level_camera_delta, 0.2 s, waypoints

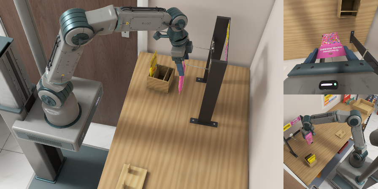R 170 973 924, 23 97 -6, 28 0 96, 85. Base. Camera 1256, 0 78 62, 100 0 0

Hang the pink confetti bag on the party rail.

R506505499500500500496 B500500500
